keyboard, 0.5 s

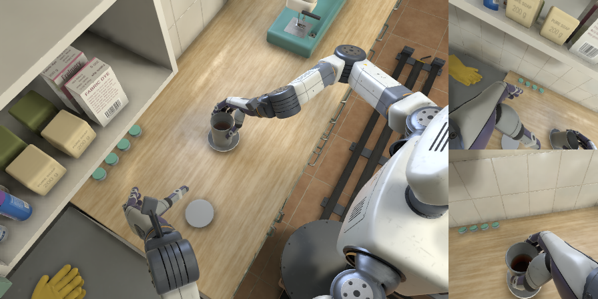R -46 868 508, -55 75 -36, -55 0 84, 60, tips 16 9 124, 21 84 125, 4 85 125, -13 81 122, -28 80 109. L -173 678 235, 19 57 80, 96 -26 -4, 96, tips 15 12 123, 21 -106 124, 4 -106 125, -13 -107 122, -28 -104 102. Camera 953, -4 90 44, 100 4 0

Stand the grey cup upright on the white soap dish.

R> a1 f3 z28 thumb -1 -23 -1 index 0 21 0 middle 0 19 0 ring 0 21 0 little -1 20 -5
